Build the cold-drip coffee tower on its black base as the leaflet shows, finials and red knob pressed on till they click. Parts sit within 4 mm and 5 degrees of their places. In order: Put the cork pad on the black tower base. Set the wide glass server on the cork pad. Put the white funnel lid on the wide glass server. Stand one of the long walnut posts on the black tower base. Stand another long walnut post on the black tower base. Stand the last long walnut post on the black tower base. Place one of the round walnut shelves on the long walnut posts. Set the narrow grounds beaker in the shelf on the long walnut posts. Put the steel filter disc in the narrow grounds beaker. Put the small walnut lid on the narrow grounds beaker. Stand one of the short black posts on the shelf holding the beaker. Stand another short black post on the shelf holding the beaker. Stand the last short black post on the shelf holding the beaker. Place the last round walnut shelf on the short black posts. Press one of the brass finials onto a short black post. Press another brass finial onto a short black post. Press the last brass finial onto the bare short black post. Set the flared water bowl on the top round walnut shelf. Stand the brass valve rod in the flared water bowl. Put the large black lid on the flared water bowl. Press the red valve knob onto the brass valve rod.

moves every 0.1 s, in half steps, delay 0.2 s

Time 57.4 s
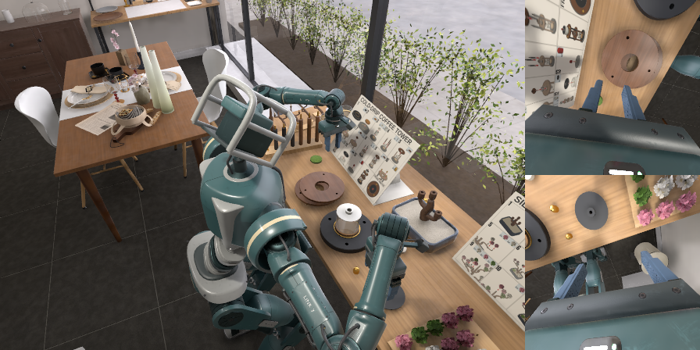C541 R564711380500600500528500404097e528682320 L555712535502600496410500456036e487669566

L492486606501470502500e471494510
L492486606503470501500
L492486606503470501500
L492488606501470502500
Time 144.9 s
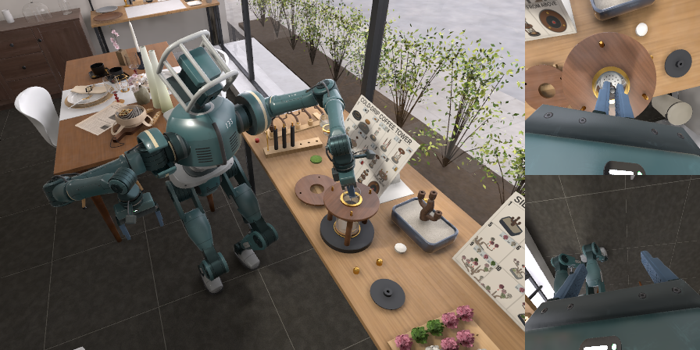C541 R389711432500600500412500452097e322682454 L563711465526597499496500400011e547654540

hold
L500500500500502500507
hold
hold
hold
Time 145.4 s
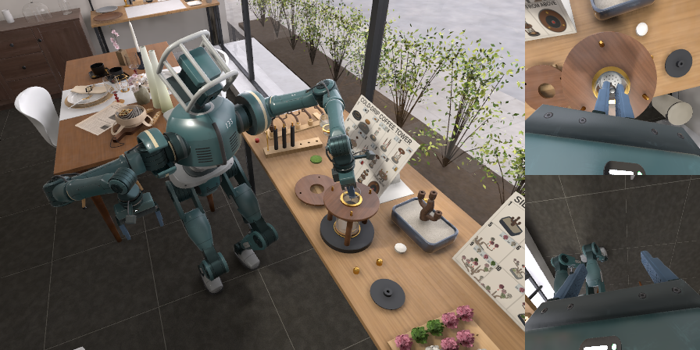C541 R389711432500600500412500452097e322682454 L563711465526597498495500400016e547654540

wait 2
L500492500
L500478500
L500458500
L499442503500500500522e493482504
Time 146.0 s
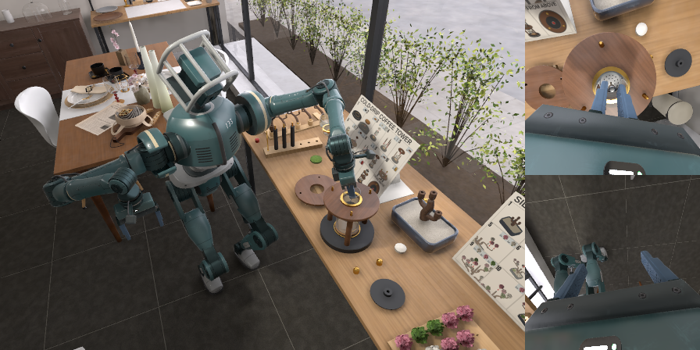C541 R389711432500600500412500452097e322682454 L563710465526597498495500400018e547654540

L503438514500506500500e497484515
L510444529500514500500
L514464549501522502500
L518480568502530503500
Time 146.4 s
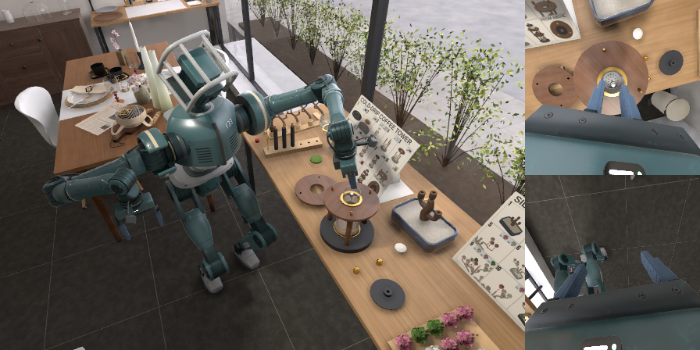C541 R389711432500600500412500452097e322682454 L564698467526597497491500400031e546651541

L521490578502534503500e516500588
L522494579502536503500
L521496580502538503500
L521496580503536505500
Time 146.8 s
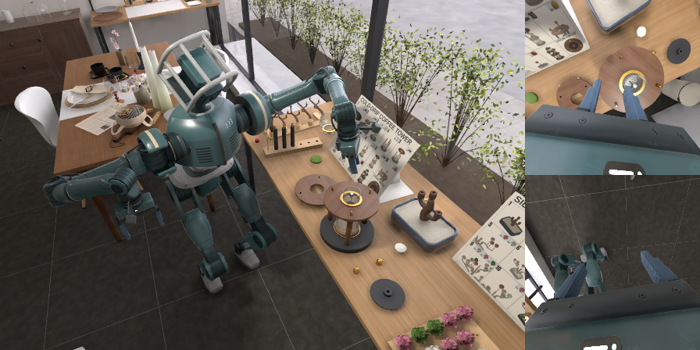C541 R389711432500600500412500452097e322682454 L567694482523597492469500405040e549650557

L523494581505536504500
L522494579504536502500
L521496580504536502500
L522496582504536502500
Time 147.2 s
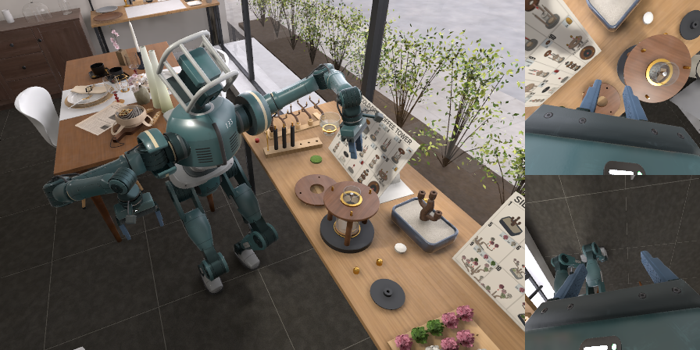C541 R389711432500600500412500452097e322682454 L571693499517598488443500418040e551655575

L522496582504536502500
L521496580505538504500
L522494582506538503500
L522494582505536501500
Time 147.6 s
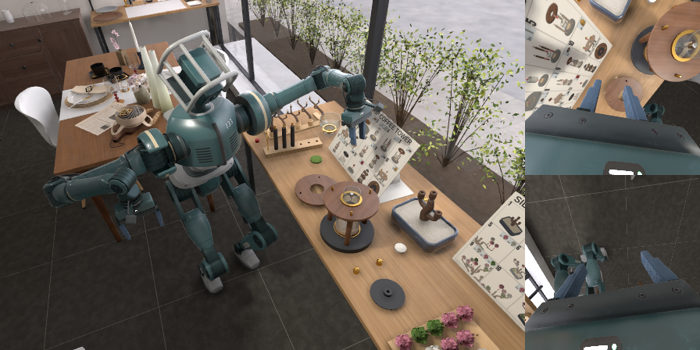C541 R389711432500600500412500452097e322682454 L576692517512598485423500436040e550663590

L522494582505536501500
L521496578505534501500
L515498554503524501500
L507498528503514501500
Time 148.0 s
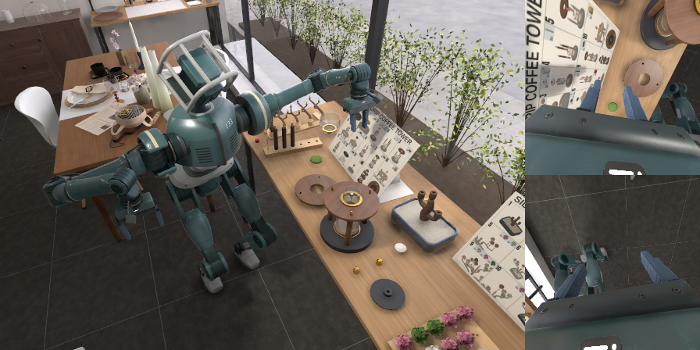C541 R389711432500600500412500452097e322682454 L580691535506599486408500460040e547672600

L504498516503508501500
L503498514502506499500
L504498516502506499500
L505498518502506499500
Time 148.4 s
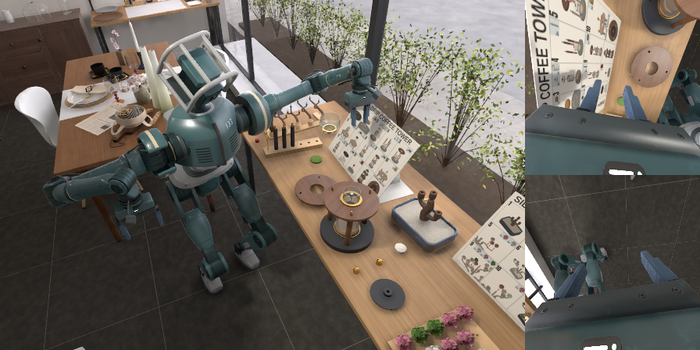C541 R389711432500600500412500452097e322682454 L581691542504599486404500471040e546675603

L505498518500506500500
Re500502500 L504498516500506500500e494496510
Re500504500 L504498516502506499500e493490511
L505500520502506499500e493494511
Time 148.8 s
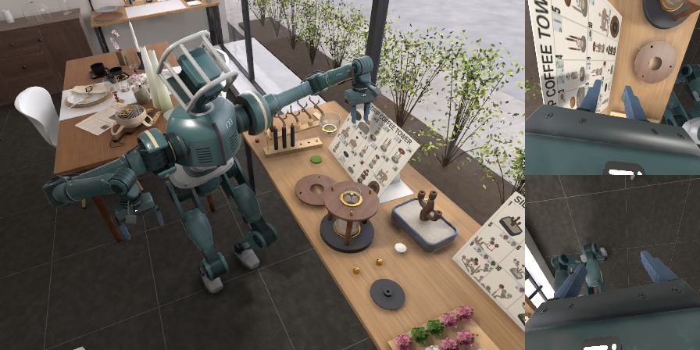C541 R389711432500600500412500452097e322682454 L582691545503599486403500475040e546677604

Re498498501 L505502525503506501500e488496511
L506498527501508502500e488490516
L505498529501510502500e486490520
L506500531503512501500e488492516
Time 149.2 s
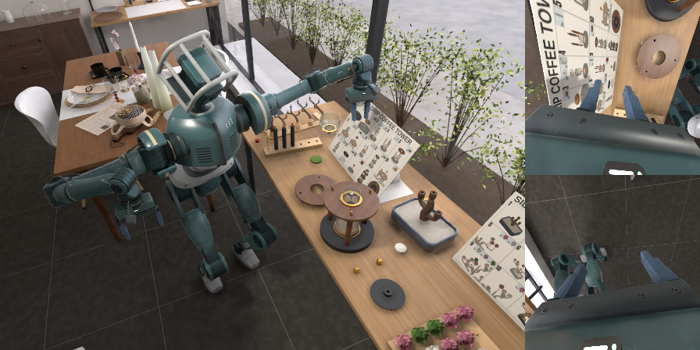C541 R389711432500600500412500452097e322683454 L583690549503599487402500481040e544676606

L508500530503512501500e487490517
L507500528501512502500e485488518
L507498533502514499500e481480520
L512498553503524501500e468464530
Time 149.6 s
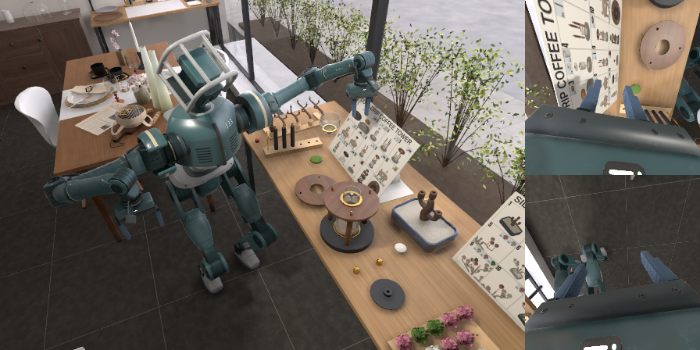C541 R389711432500600500412500452097e322682454 L585690555501599488400500490040e541674610

L517496573504532502500e459448533
L520494583504536500500e459446528
L522494582504538500500e463452519
L521494580504538500500e468454512
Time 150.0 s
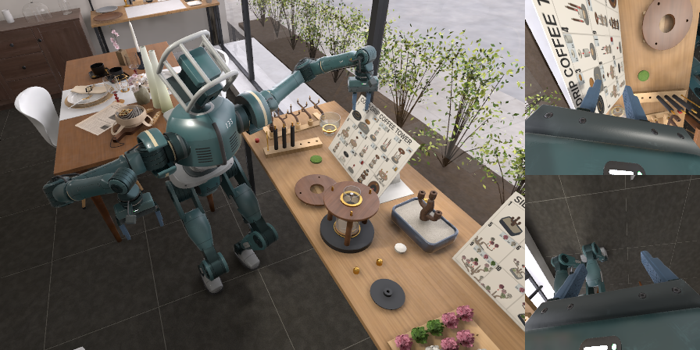C541 R389711432500600500412500452097e322682454 L587690568499599489400500509040e535666616

L521496580504538500500e472460507
L520496583503538498500e474460503
L522494582505538497500e482464497
L522494582505538497500e489470493
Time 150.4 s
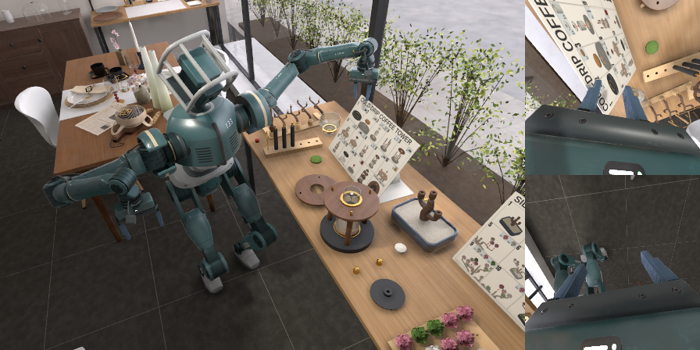C541 R389711432500600500412500452097e322682454 L592689586497600492407500537040e528656618

L522494582504538500500e498484492
L522494582503536498500e505492493
L523496581503538498500e508492486
L523496581505538497500
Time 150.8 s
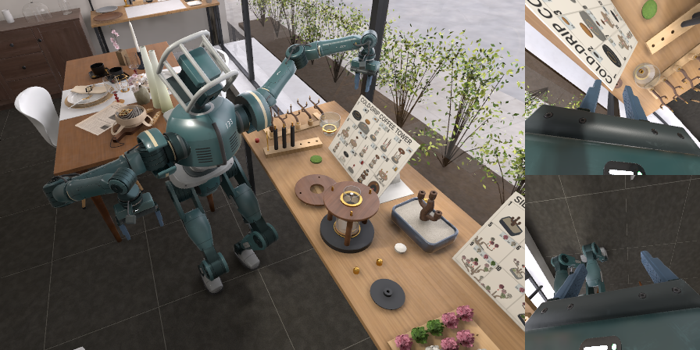C541 R389711432500600500412500452097e322682454 L596687604497600496421500561040e525650617

L522496579505538497500
L523502577503536498500
L521512569503532498500
L515538551503524498500
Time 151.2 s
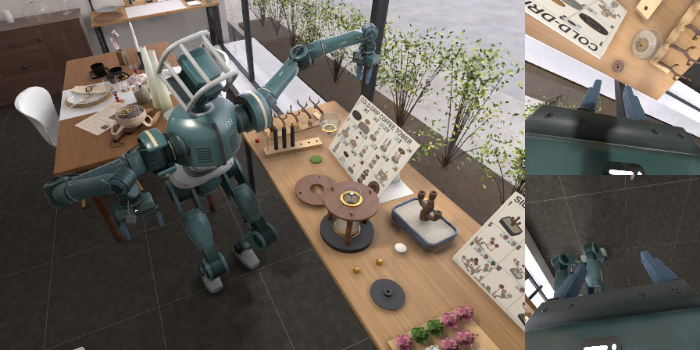C541 R389711432500600500412500452097e322682454 L601687622499600499441500581040e528650614

L510566533502514499500
L505592518
L501604506500502500500
L500610500
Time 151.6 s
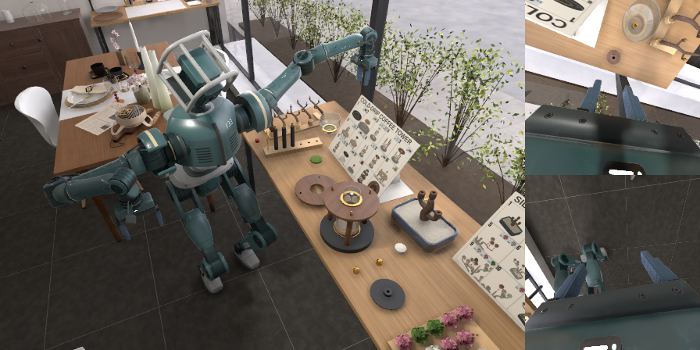C541 R389711432500600500412500452097e322682454 L604697632500600500454500589040e532656614

L500610500
L500610500
L498606501
L500602500
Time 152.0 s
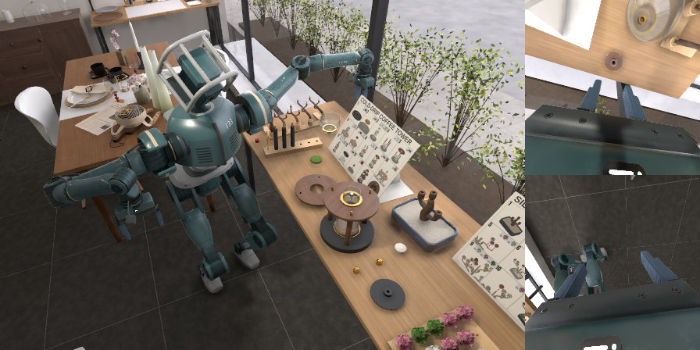C541 R389711432500600500412500452097e322682454 L604721632500600500455500589040e529664621

L500592500
L500568500
L500542500
L498518501
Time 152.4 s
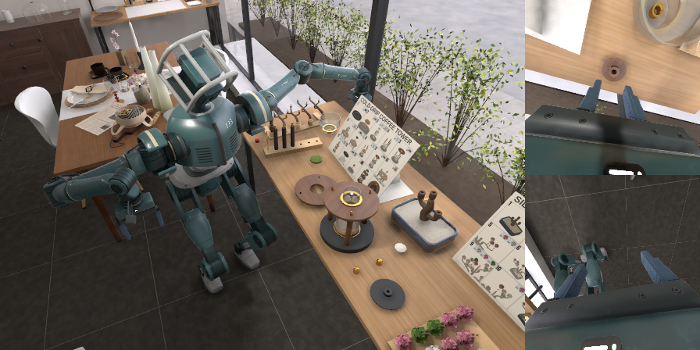C541 R389711432500600500412500452097e322682454 L604742632500600500455500589040e530670621

hold
hold
hold
hold
L498508501
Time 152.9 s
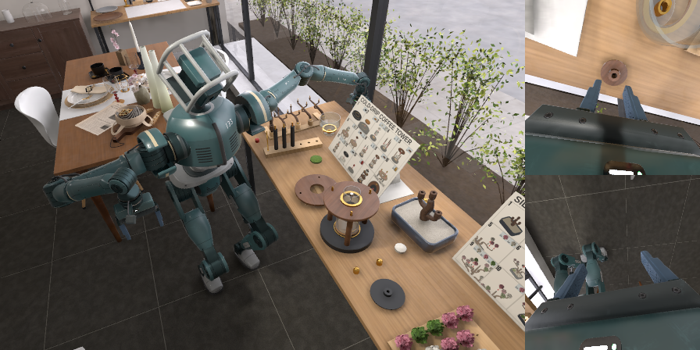C541 R389711432500600500412500452097e322682454 L604746632500600500455500589040e531672621

L497518499
L496532498498500501500
L495544499
L496546500
L498540501
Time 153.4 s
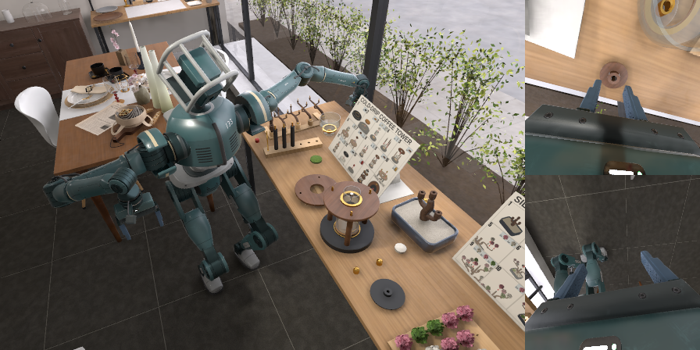C541 R389711432500600500412500452097e322682454 L603750632500600500455500589040e532673621

L500528500
L500516500
L500506500
hold
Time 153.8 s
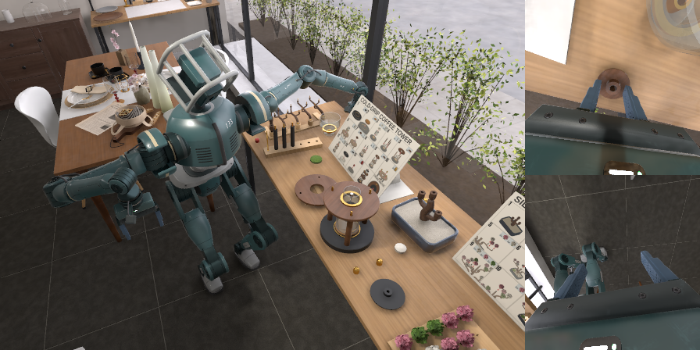C541 R389711432500600500412500452097e322682454 L603758632500600500455500589040e533675619

hold
hold
L500500500500500500477
hold
hold
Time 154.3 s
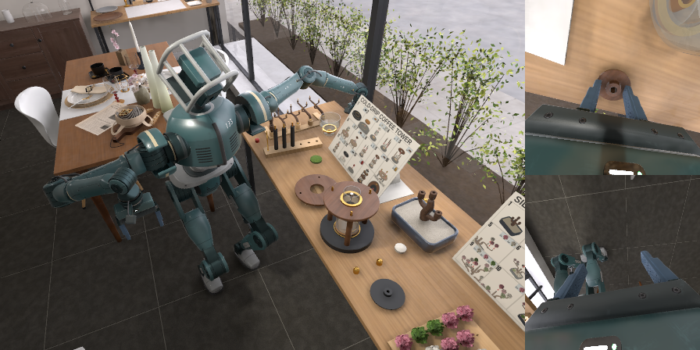C541 R389711432500600500412500452097e322682454 L603759632500600500455500589040e534676619

hold
hold
hold
hold
L500500500500500500490
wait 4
L500494500
L500488500
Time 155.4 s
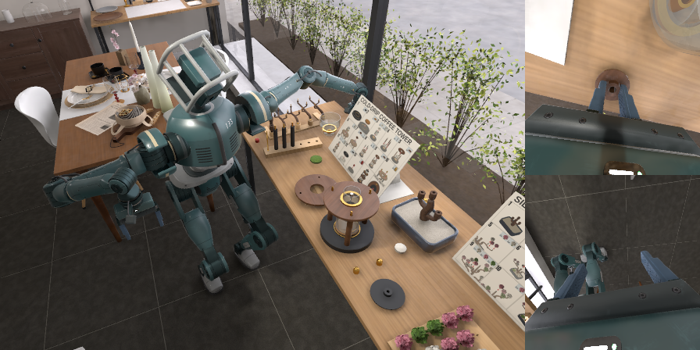C541 R389711432500600500412500452097e322682454 L603759632500600500455500589023e534676619

L498476501
L500468500
L500470500
L500478500
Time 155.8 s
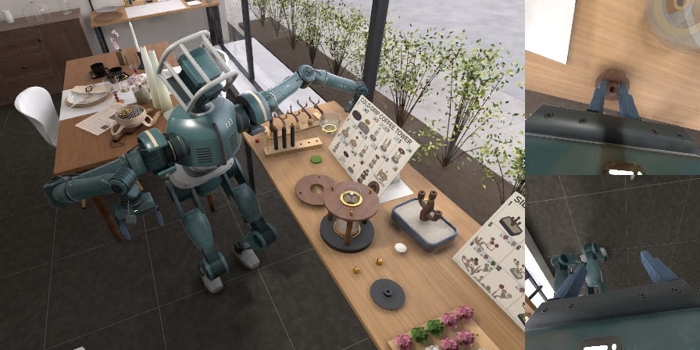C541 R389711432500600500412500452097e322682454 L603756632500600500455500589023e533674620

hold
hold
L500500500
hold
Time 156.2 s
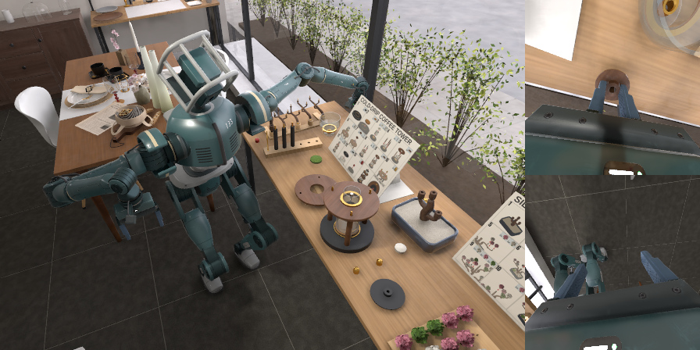C541 R389711432500600500412500452097e322682454 L603752632500600500454500589023e532673621

hold
R500494500 L500494500
R500484500e498482501 L500484500e496490505
R500474500e499470503 L500474500e498478504
R500466500e499462503 L500466500e500464500
R500458500e500458500 L500460500e500458500
